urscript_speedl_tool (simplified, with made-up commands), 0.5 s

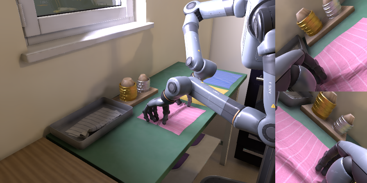R 206 547 1006, 2 100 -1, -80 2 60, 33, tips 17 10 124, 25 60 125, 6 61 125, -16 82 121. L 78 546 858, 1 100 0, 75 -1 -66, 26, tips 17 -18 125, 25 -60 125, 6 -60 125, -16 -82 121. Base. Camera 1344, -1 43 90, 100 3 0

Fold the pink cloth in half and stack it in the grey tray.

right: speedl(in_tool([0.000, 0.000, 0.000, 0.00, 0.00, 0.00]), a=5)
right: rq_move(166)
right: set_thumb([0.000, 0.000, 0.000])
right: set_index([0.000, 0.000, 0.000])
right: set_middle([0.000, 0.000, 0.000])
right: set_ring([0.000, 0.000, 0.000])
left: speedl(in_tool([0.001, 0.001, 0.000, 0.00, -0.01, 0.00]), a=5)
left: rq_move(237)
left: set_thumb([0.001, -0.006, -0.001])
left: set_index([0.000, 0.000, 0.000])
left: set_middle([0.000, 0.000, 0.000])
left: set_ring([0.000, 0.000, 0.000])
set_base([0.000, 0.000, 0.000])
